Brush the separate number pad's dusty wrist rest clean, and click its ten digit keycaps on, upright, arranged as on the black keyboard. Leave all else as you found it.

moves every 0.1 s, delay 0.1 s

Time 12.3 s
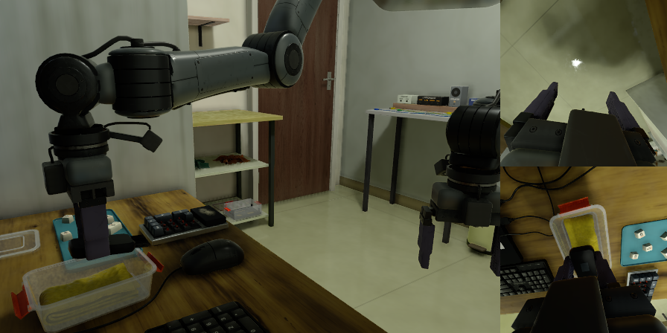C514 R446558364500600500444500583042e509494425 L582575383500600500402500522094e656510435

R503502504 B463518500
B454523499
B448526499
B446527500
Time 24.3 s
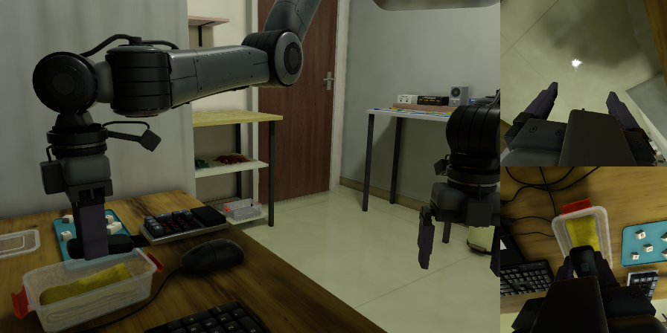C514 R446557363500600500444500583042e509494424 L581575382500600500402500522094e655510434

hold
hold
hold
hold
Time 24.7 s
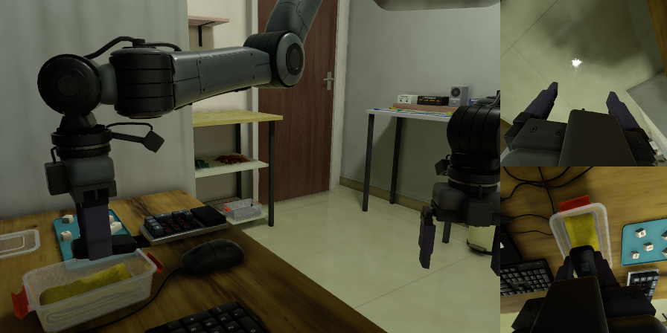C514 R447558364500600500444500583042e509494425 L582576383500600500402500522094e656510434

hold
hold
R499501500
R497507499502500497500
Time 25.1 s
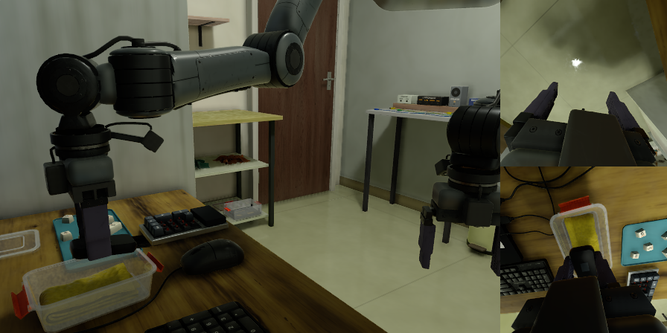C514 R447558364501600500444500583042e509494424 L582576383500600500402500522094e656510434

R495514498504500494500
R493519496505500493500
R493523497505500493500
R496522498503500495500e477471485
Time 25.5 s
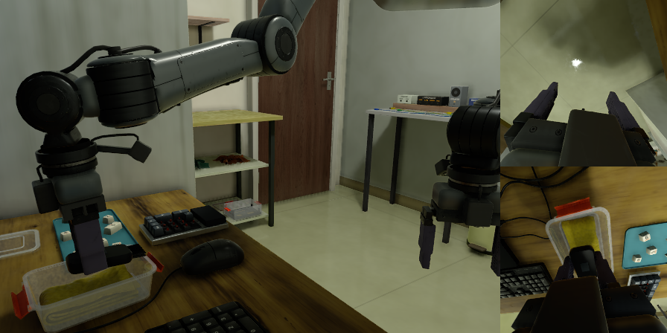C514 R445564364508600506444500583042e504487418 L582576383500600500402500522094e656510434

R499518500501500498510
R502513501500500500509
R501507500
hold
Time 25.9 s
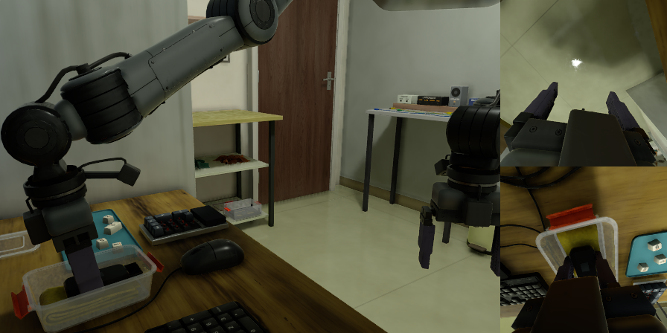C514 R444571363512599509444500583043e496477413 L582576383500600500402500522094e656510434

hold
hold
R501501500
hold
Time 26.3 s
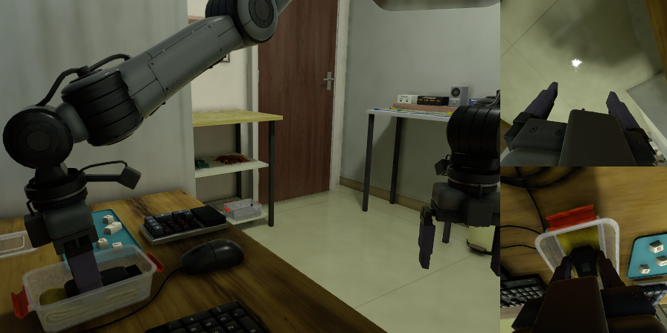C514 R444572363512599508444500583051e496477413 L582576383500600500402500522094e656510434

hold
R499490500500500501500
R498479502499500502500
R496468508497499504500
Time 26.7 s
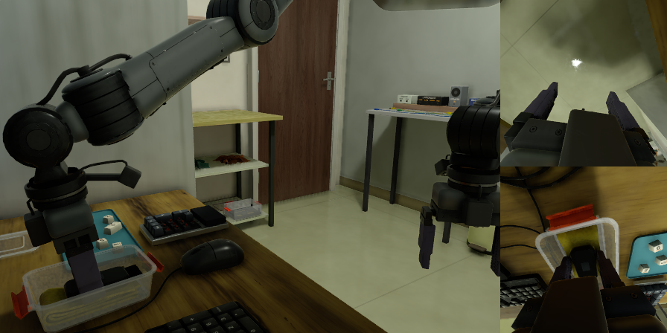C514 R443570363511599508444500583051e497479414 L582576383500600500402500522094e656510434

R492462516497499505500
R484473530497498504500
R475487541498497502500
R471495548499497501500
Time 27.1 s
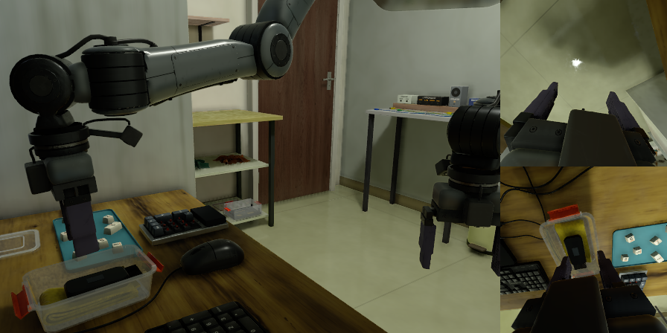C514 R440557370505600503443500582051e504491425 L582576383500600500402500522094e656510434

R471496549499497502500
R472496548499497502500
R472496547499497502500
R471496547499497502500
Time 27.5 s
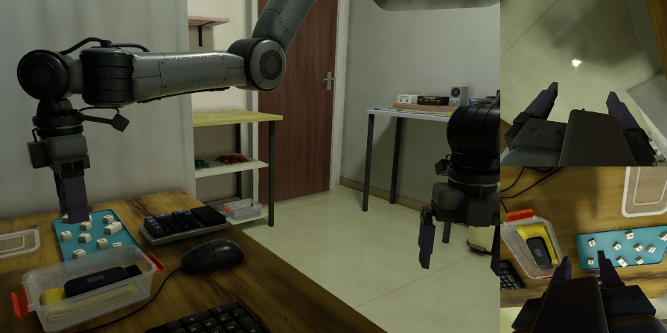C514 R427555391502600501439500579051e501496437 L582576383500600500402500522094e656510434

R473496545499498501500
R479497535500498501500
R486498523
R494500511
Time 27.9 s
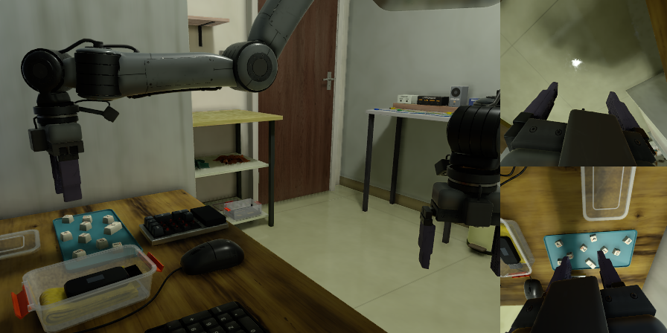C514 R416553410500600500436500577051e498496444 L582576383500600500402500522094e656510434

hold
hold
hold
R504504502500495500472
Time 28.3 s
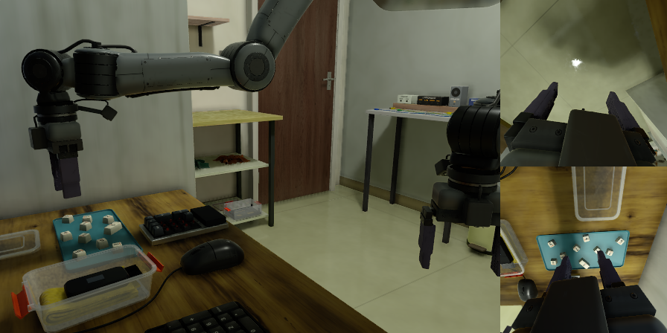C514 R414553412500600500436500577051e497496445 L582576383500600500402500522094e656510434

R509510506499490500500
R514515509499486500500
R516517510500484500500
R516518509500483500500
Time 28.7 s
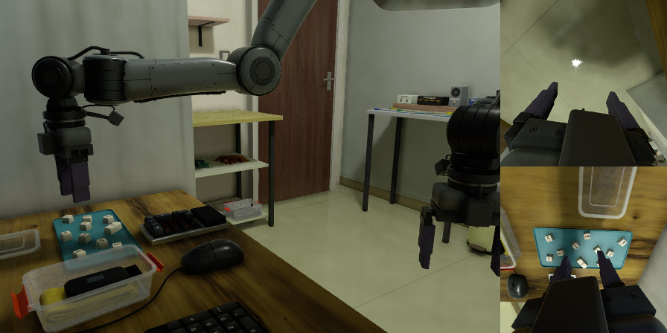C514 R417557415500600500426500567045e501499447 L582576383500600500402500522094e656510434

R516518510500483500500
R516517510500483500500
R516517510500483500500
R514515508500485500500
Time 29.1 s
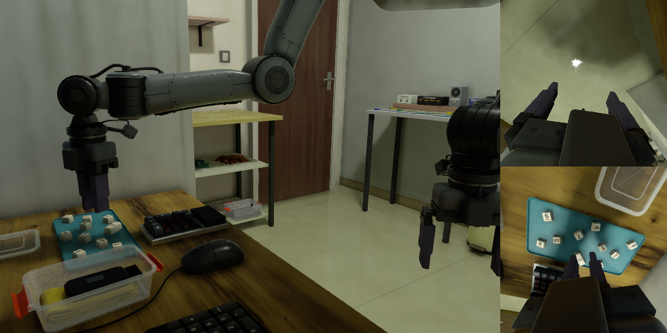C514 R425565419500600500411500546023e509503451 L582576383500600500402500522094e656510434

R511512506500488500500
R505506503
R502502501500498500500
hold
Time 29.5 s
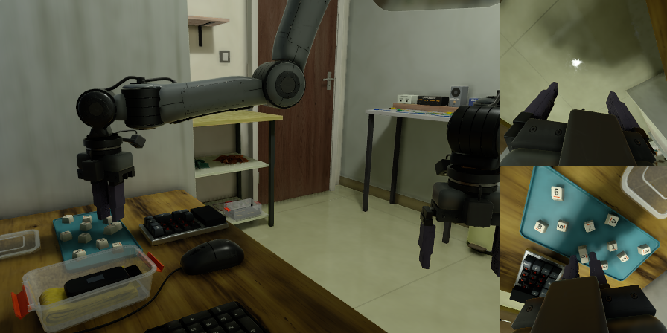C514 R429570422500600500404500530023e514505453 L582576383500600500402500522094e656510434

hold
R500506501
R500511501
R500512500500499500500
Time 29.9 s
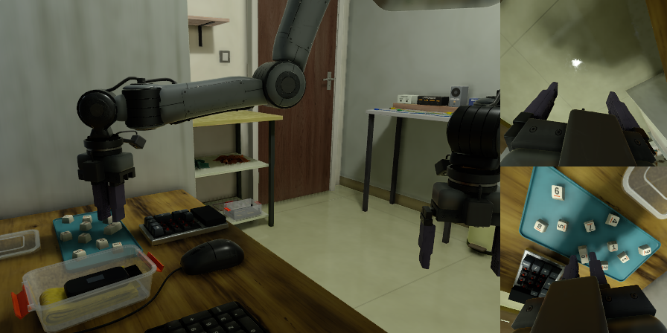C514 R429571422500600500404500529023e514506453 L582576383500600500402500522094e656510434

R500510500500499500490
R499506500
R499503500
R500501500
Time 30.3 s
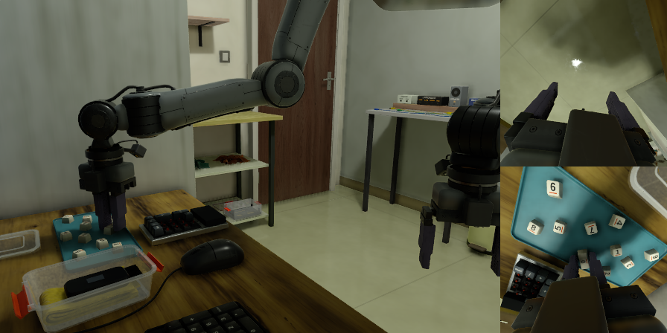C514 R429575422500600500404500528023e513505453 L582576383500600500402500522094e656510434

hold
hold
R500500500500500500495
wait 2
R500492500
R500483500
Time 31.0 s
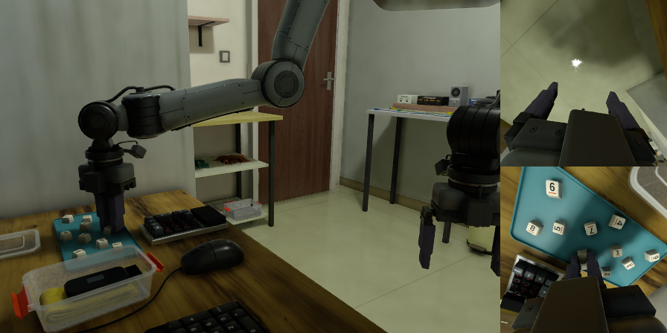C514 R429575422500600500404500528017e513505452 L582576383500600500402500522094e656510434

R500480500
R500482500500504500500
R500489500500523500500
R500496500500543500500
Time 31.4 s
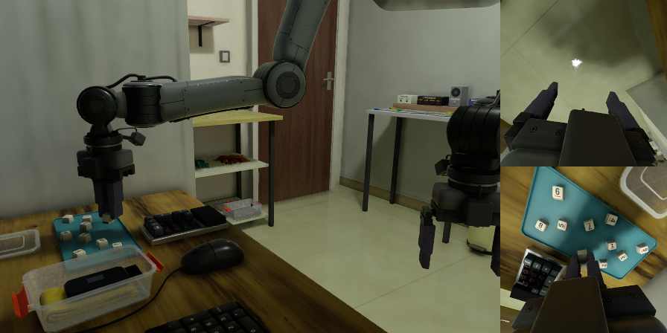C514 R429567422500600500405500530017e514506454 L582576383500600500402500522094e656510434

R500500500500552500500
R500500500500554500500e493496492
R500500500501553500500
R500500500501553500500
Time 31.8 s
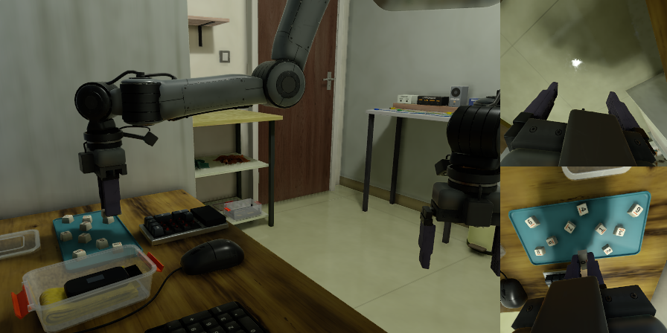C514 R429567422500600499449500586017e513505451 L582576383500600500402500522094e656510434

R500500500500553500500
R501500500500550500500
R508500500500535499500
R516500501500518499500
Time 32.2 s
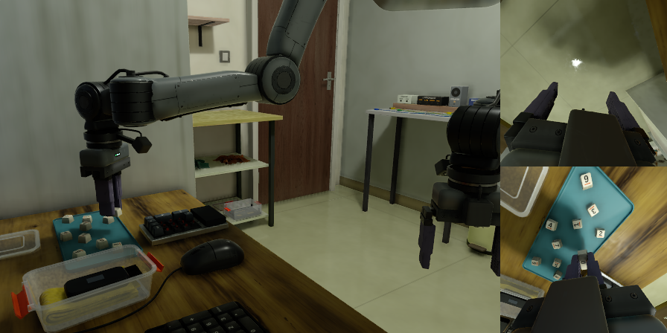C514 R429566422499600500526500596017e510503447 L582576383500600500402500522094e656510434

R527501501500513500500
R534501501500515500500
R538501501500516500500
R537501501500517499500e522509527
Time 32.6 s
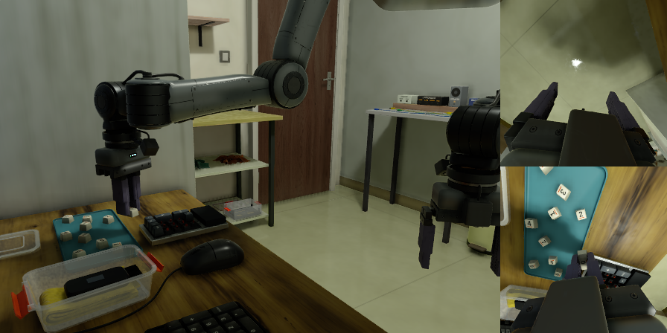C514 R440566422500600500551500586017e516506451 L582576383500600500402500522094e656510434

R537501501500517499500e523508528
R537501501500517500500e522506527
R537500501500517500500e522504525
R536500501500516499500e522502524
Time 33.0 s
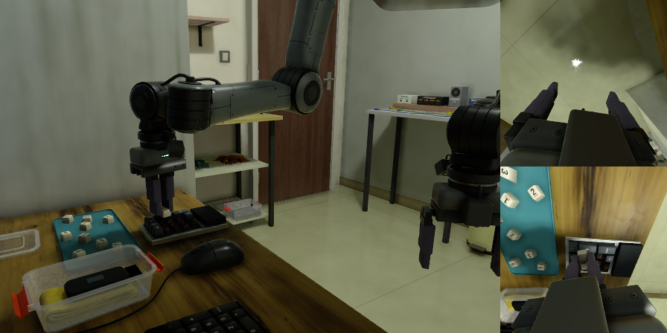C514 R456567423499600500571500570017e525509463 L582576383500600500402500522094e656510434

R528500501500513499500e518501518
R519501500500509500500e511501511
R509502500500505500500
R504503500
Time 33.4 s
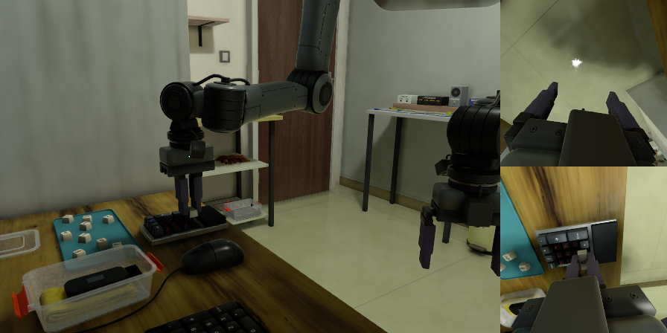C514 R469567423500600500584500555017e533510472 L582576383500600500402500522094e656510434

R501503500500501500500
R500503500
hold
hold
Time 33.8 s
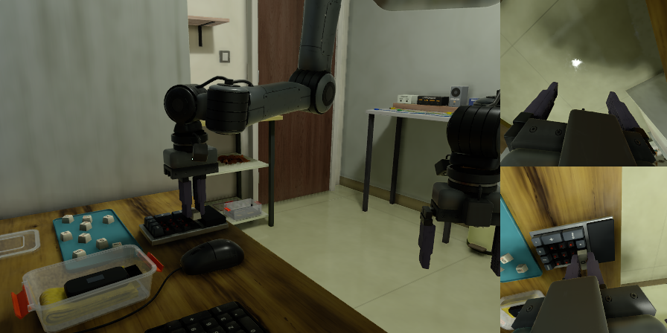C514 R470568423500600500585500552017e534510471 L582576383500600500402500522094e656510434

hold
R499502500
R499504500500499500500
R500504500
R501503500
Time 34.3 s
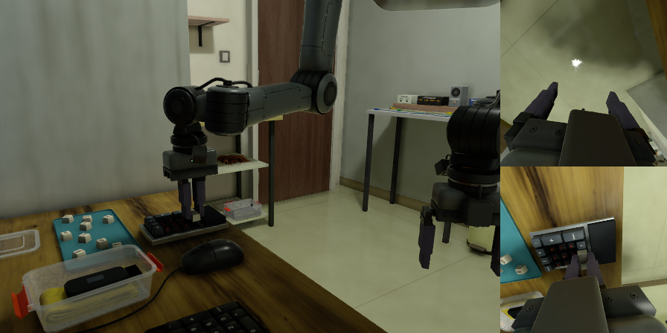C514 R470569423500600500585500553017e535510470 L582576383500600500402500522094e656510434

R500502501
hold
hold
hold
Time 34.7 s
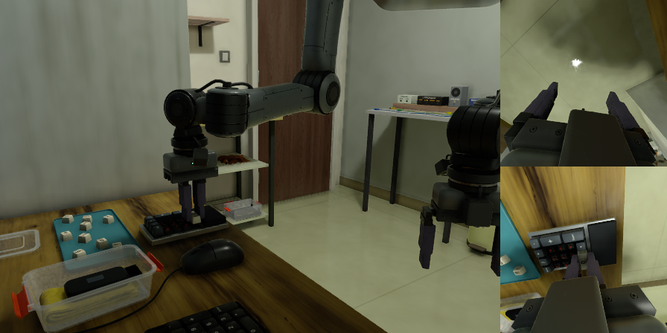C514 R470570423500600500585500553017e536510468 L582576383500600500402500522094e656510434

R500500500500500500510
R500500500500500500503
hold
hold
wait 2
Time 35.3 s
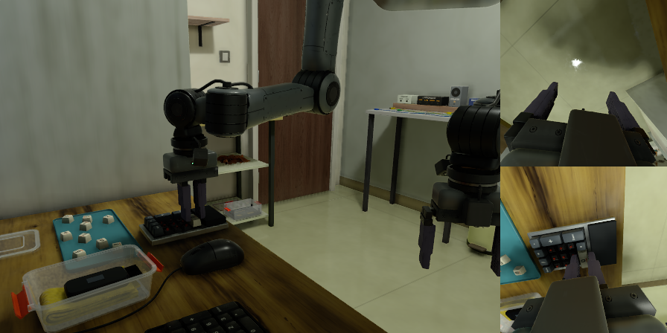C514 R470570423500600500585500553020e536510468 L582576383500600500402500522094e656510434

hold
R500496500
R500493499500500500481
hold
hold
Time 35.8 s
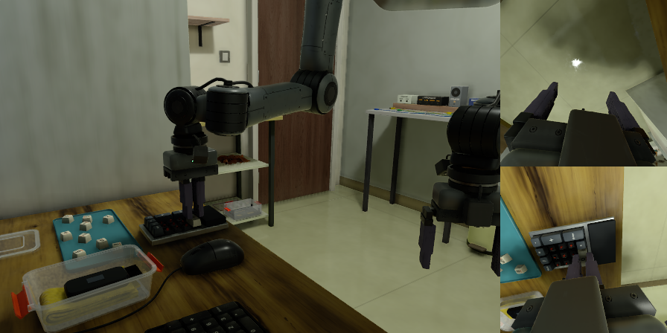C514 R470568423500600500585500553006e535510470 L582576383500600500402500522094e656510434

hold
hold
R500503501
R500506501
